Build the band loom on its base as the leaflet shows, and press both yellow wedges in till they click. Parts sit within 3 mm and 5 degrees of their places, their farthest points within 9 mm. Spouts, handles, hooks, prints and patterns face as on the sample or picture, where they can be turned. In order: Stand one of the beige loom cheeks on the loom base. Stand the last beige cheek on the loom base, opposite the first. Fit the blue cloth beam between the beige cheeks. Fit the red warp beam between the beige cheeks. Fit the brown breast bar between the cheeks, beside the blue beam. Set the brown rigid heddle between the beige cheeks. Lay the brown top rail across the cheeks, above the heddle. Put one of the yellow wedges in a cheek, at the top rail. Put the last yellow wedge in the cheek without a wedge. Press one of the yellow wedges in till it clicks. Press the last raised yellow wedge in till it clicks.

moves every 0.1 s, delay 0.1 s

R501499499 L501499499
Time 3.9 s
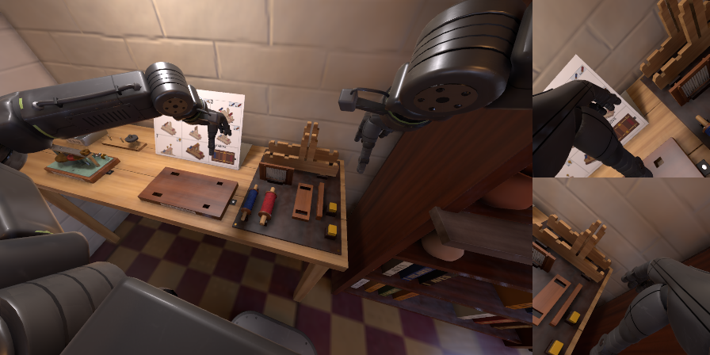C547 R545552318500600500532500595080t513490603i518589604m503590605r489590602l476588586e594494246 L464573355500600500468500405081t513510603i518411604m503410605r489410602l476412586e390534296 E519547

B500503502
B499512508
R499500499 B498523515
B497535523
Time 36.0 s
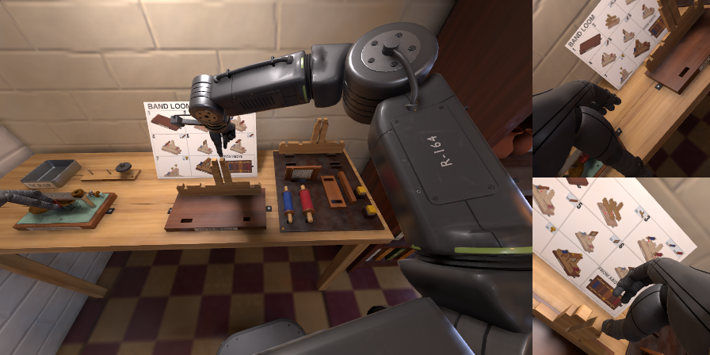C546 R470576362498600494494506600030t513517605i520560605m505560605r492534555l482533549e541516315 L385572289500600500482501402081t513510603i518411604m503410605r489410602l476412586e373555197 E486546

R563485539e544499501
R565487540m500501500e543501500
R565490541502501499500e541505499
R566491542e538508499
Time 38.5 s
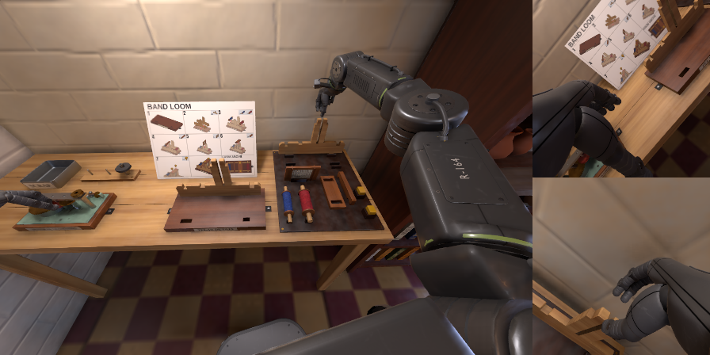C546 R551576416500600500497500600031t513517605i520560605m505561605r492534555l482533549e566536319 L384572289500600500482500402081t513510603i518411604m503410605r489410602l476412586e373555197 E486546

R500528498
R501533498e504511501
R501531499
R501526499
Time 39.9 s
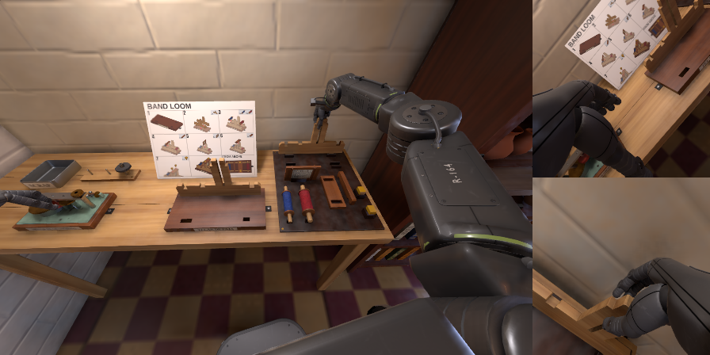C546 R551589416500600501497499600018t513524605i519555604m503556604r492534555l482533549e568541319 L384572289500600500482500402081t513510603i518411604m503410605r489410602l476412586e373555197 E486546

Rt501510498i499494498m500494497
Rt502512497i499494498m500494497
Rt501512497i499494498m500494497
Rt500512497i500494498m500494497
hold
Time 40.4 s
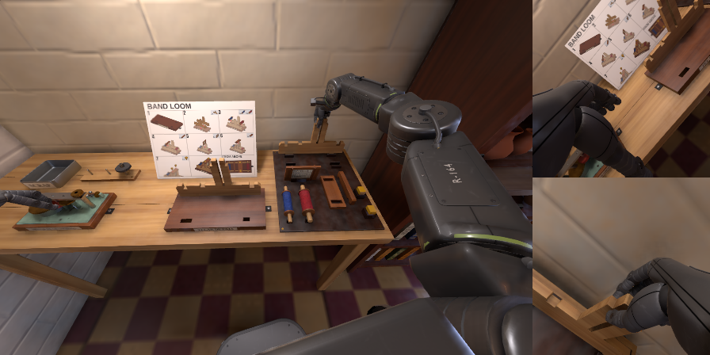C546 R551589416500600501497499600009t513529605i519551604m503551602r492534555l482533549e568541319 L384572289500600500482500402081t513510603i518411604m503410605r489410602l476412586e373555197 E486546

Rt499513496
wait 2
R500494499
R500487499
R500478499
R500471497
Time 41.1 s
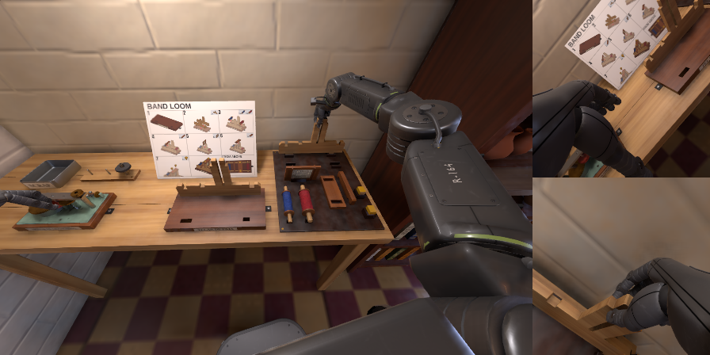C546 R551588416500600500497500600009t513529605i519551604m503551602r492534555l482533549e568540319 L384572289500600500482500402081t513510603i518411604m503410605r489410602l476412586e372555197 E486546

R498461492500500500500
R495454486
R490449475
R484448464e526462482
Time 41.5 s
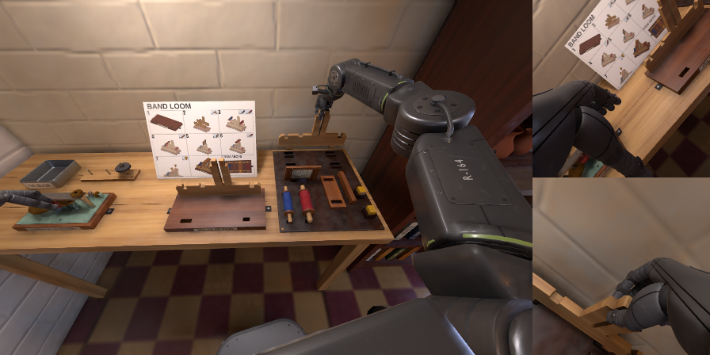C546 R550576414500600501497499600009t512529605i519551603m503551601r492534555l482533549e571533317 L384572289500600500482500402081t513510603i518411604m503410605r489410602l476412586e373555197 E486546

R478451453499500500500e530461476
R474456445e529463475
R470463439
R468469437
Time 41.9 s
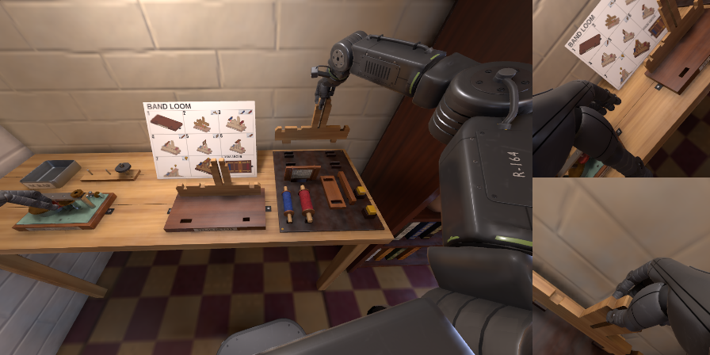C546 R543562401500600500497500600009t512529605i519551603m503551601r492534555l482533549e581522309 L384572289500600500482500402081t513510603i518411604m503410605r489410602l476412586e372555197 E486546

R465475435499501500500
R463478435498501500500
R461482435e506480484
R460484436e501479486
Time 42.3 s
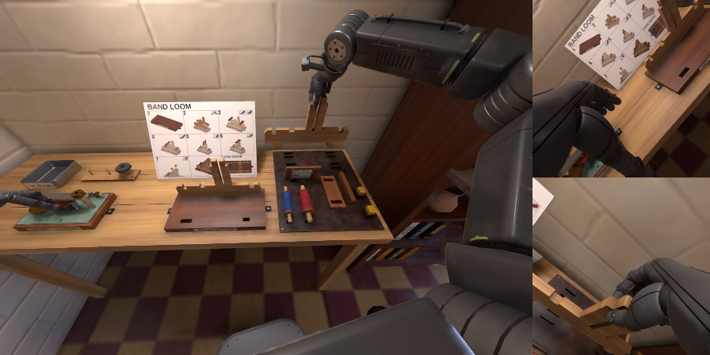C546 R532554382500600500498500600009t512529605i519551603m503551601r492534555l482533549e586515303 L384572289500600500482500402081t513510603i518411604m503410605r489410602l476412586e372555197 E486546

R457488436e494474487
R456491437498500500500e487471488
R454494438e479465487
R452497440e473464487
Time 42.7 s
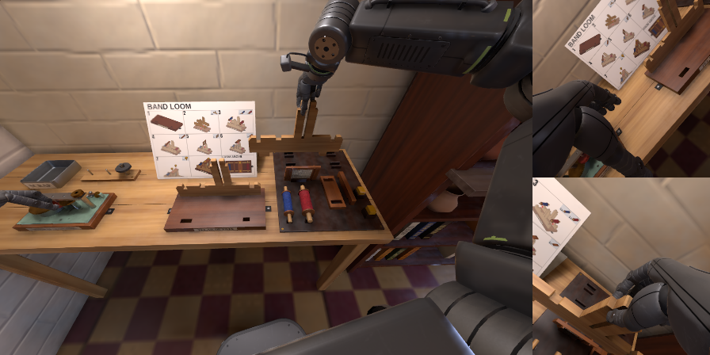C546 R519550362500600499498501600009t512529605i519551603m503551601r492534555l482533549e584507299 L384572289500600500482500402081t513510603i518411604m503410605r489410602l476412586e372555197 E486546

R450500442498501500500e467467490
R447503444e461470493
R444507448e452469492
R442510452e446471493
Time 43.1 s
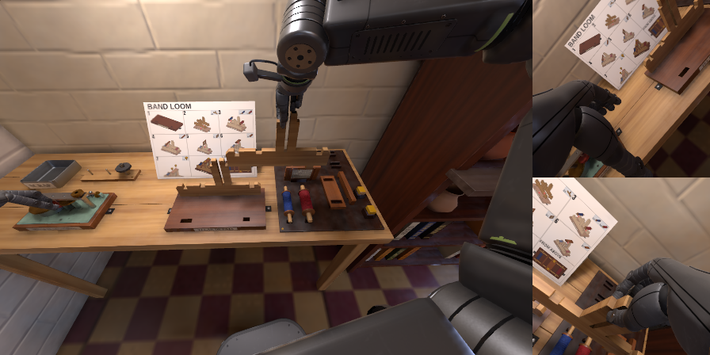C546 R503550345501600498499502600009t512529605i519551603m503551601r492534555l482533549e573496296 L384572289500600500482500402081t513510603i518411604m503410605r489410602l476412586e373555197 E486546

R440516456498500500500e440477497
R438520461e437486501
R438527468e433495505
R438532475
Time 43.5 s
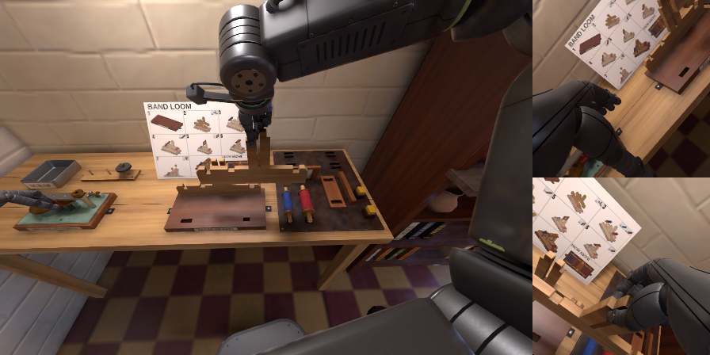C546 R482556331501600497499503600009t512529605i519551603m503551601r492534555l482533549e554490295 L384572289500600500482500402081t513510603i518411604m503410605r489410602l476412586e373555197 E486546

R441539483
R446544489499500501500
R455547493
R465547496
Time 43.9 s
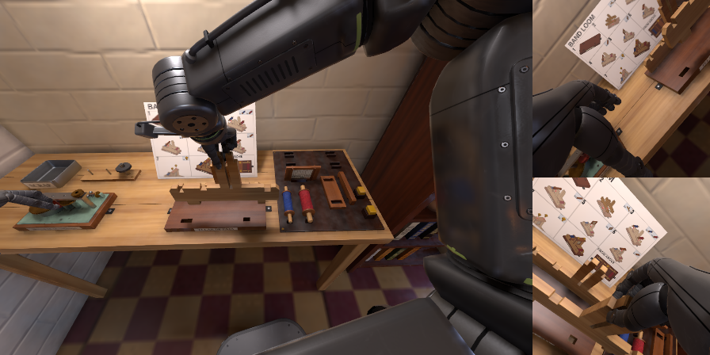C546 R466567327501600496500504600009t512529605i519551603m503551601r492534555l482533549e535495299 L384572289500600500482500402081t513510603i518411604m503410605r489410602l476412586e373555197 E486546

R477542499
R486534500e479525514
R493522500e489519512
hold
